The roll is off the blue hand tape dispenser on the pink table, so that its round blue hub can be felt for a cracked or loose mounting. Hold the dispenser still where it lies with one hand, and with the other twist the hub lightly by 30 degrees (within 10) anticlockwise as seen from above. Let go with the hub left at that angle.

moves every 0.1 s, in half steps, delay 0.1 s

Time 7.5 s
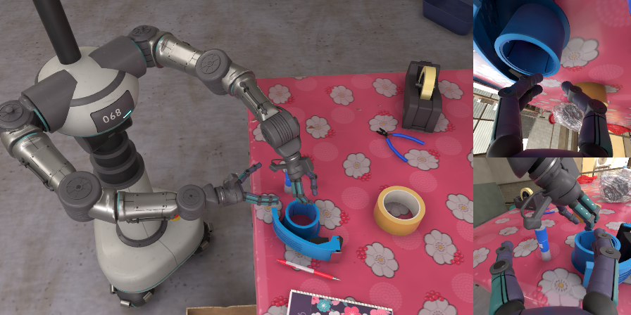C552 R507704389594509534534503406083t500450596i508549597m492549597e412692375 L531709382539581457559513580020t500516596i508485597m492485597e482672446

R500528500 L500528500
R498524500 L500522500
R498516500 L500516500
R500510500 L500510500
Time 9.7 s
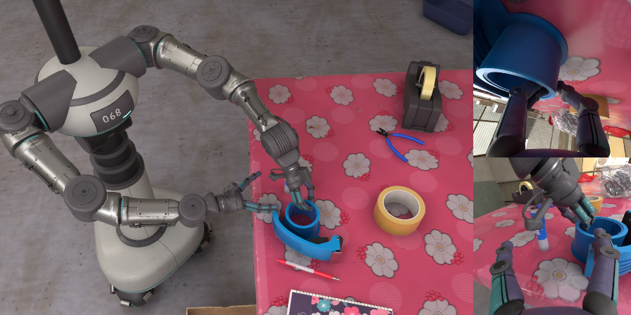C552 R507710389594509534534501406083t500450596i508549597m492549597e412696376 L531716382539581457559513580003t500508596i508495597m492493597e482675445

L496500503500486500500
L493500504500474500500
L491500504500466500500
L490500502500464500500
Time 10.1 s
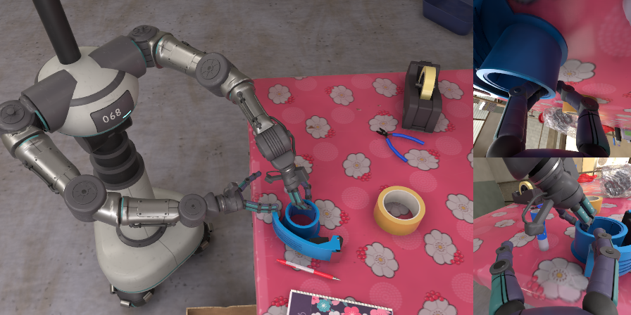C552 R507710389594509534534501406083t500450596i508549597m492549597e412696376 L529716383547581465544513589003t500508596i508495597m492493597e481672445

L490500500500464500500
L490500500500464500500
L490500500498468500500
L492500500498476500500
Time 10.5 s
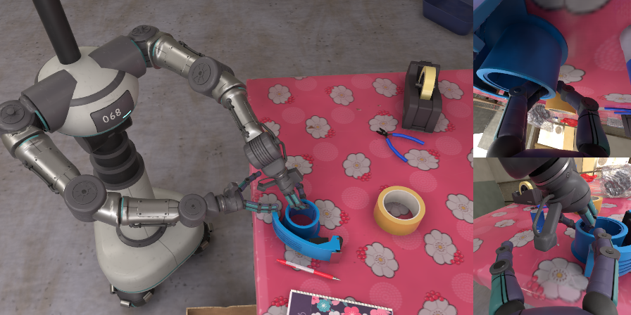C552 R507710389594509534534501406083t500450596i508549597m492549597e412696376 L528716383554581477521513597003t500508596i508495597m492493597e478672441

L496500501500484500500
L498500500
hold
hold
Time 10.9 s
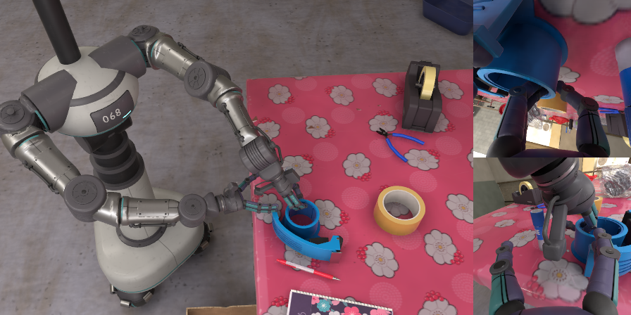C552 R507710389594509534534501406083t500450596i508549597m492549597e412696376 L527716383556581482512514598003t500508596i508495597m492493597e476673439

hold
Lt500496498i500503499m500504498
Lt500499500i500501500m500501500
Lt500501500i500499500m500499500
hold
Lt500501500i500499500m500499500
Lt500501500i500499500m500499500
Lt500505500i500495500m500495500
Lt500507499i500492499m500492499
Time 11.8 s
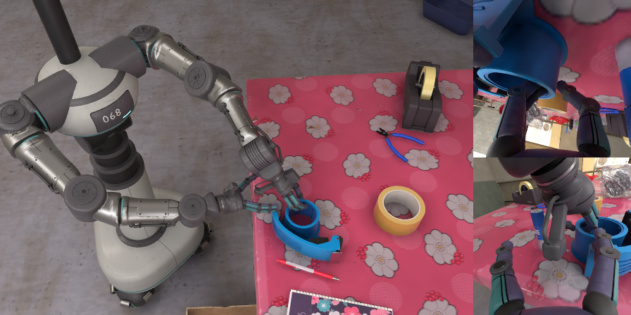C552 R507710389594509534534501406083t500450596i508549597m492549597e412696376 L527716383556581482512514598009t500511597i508492597m492491598e476672439

Lm500494499
Lt500503500i500495500
hold
hold
R500502500 L500496500
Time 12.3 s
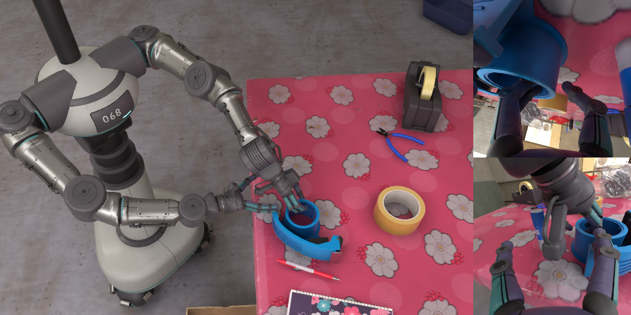C552 R507710389594509534534501406083t500450596i508549597m492549597e412696376 L527716383556581482512514598021t500517596i508485597m492485597e476673439

R500496500 L500492500
R500484500 L500480500
R500466500 L500466500
R495450503 L496452503
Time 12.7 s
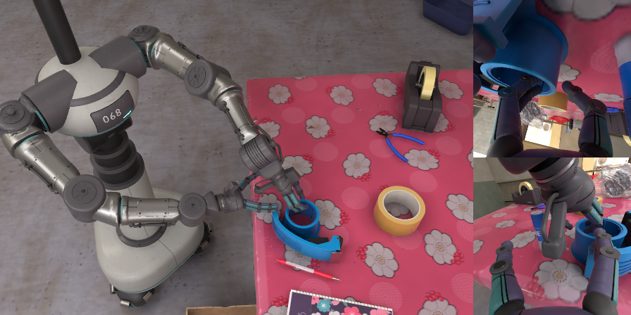C552 R507708389594509534534503406083t500450596i508549597m492549597e412693375 L527713383556581482512514598021t500516596i508485597m492485597e476670439

R487440505 L493438507
R476434511 L485434515e511448526
R463432518 L474434524e514440540
R451440522 L468440531
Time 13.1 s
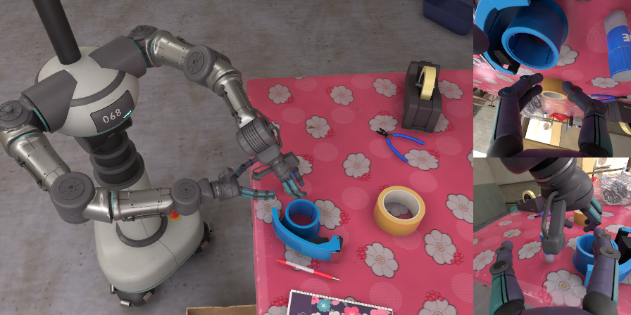C552 R503694390594509534534503406083t500450596i508549597m492549597e407683368 L524699386556581482512514598021t500516596i508485597m492485597e477659445

R444452526 L464452536
R451466522 L468466531
R464480515 L476480523500498502500
R480490510 L488492513
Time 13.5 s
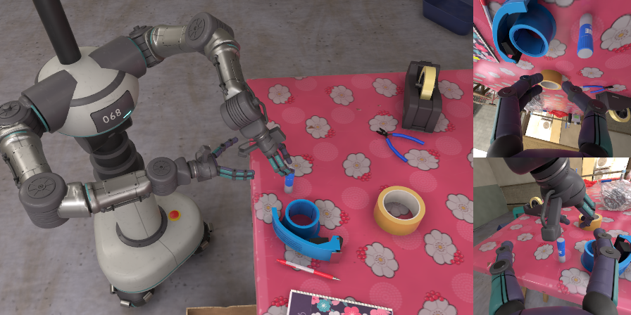C552 R493685395594509534534503406083t500450596i508549597m492549597e400677364 L518690392556581482512514598021t500516596i508485597m492485597e478650453

L495498505
hold
R500500500
hold
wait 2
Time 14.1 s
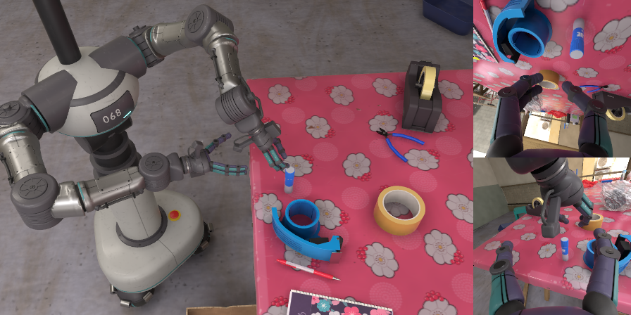C552 R491684396594509534534503406083t500450596i508549597m492549597e398676363 L516689394555581482511514598021t500516596i508485597m492485597e478648455

hold
R500500498
hold
hold
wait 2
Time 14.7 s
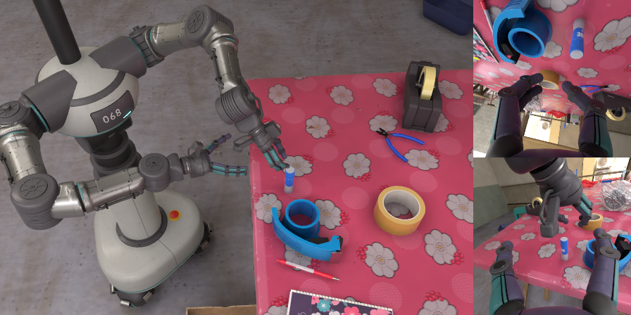C552 R491684396594509534534503406083t500450596i508549597m492549597e398676362 L516689394555581482511514598021t500516596i508485597m492485597e478648455

hold
hold
hold
hold
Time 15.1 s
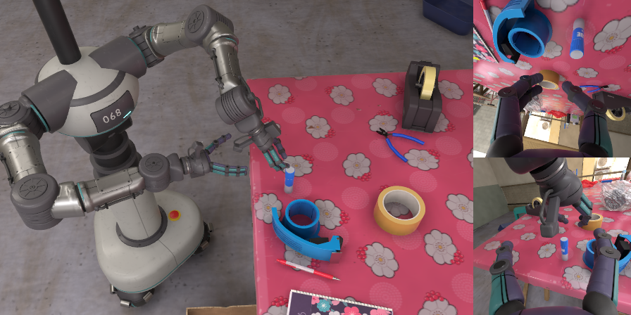C552 R491684396594509534534503406083t500450596i508549597m492549597e398676362 L516689394555581482511514598021t500516596i508485597m492485597e478648455

hold
hold
hold
hold
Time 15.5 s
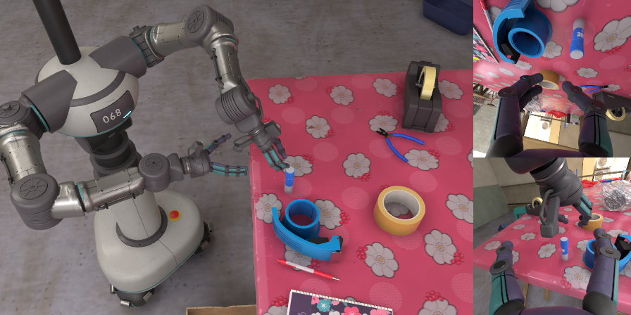C552 R491684396594509534534503406083t500450596i508549597m492549597e398676362 L516689394555581482511514598021t500516596i508485597m492485597e478648455

done
